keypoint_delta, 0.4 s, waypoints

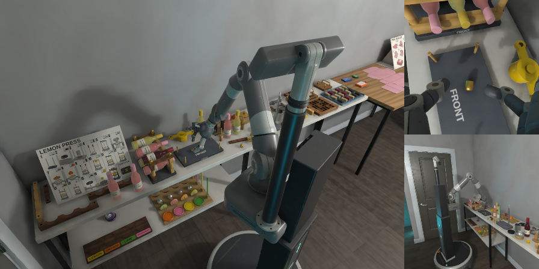R -67 1033 1217, -56 83 -3, -19 -9 98, 65, tips 0 -55 176, 30 123 159, 0 34 162, -30 125 157. Base. Camera 1906, -1 62 79, 100 1 0

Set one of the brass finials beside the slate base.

R490500496501503532516508482t500519482i500502499m500492498r500499501
